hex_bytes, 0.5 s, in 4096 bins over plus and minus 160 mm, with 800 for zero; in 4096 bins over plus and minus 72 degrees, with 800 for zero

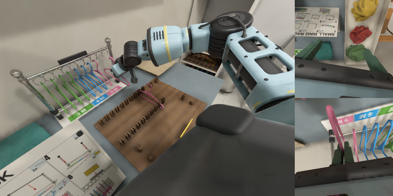R -160 364 509, -49 77 40, -63 0 -77, 5. L -467 76 -198, 0 100 0, -80 0 -61, 110. Base. Head -37 47. Camera 537, 0 73 68, 100 0 0

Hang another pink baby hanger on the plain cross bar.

7AA7FF8B4800800800FFF800800800800800800000800800800800800
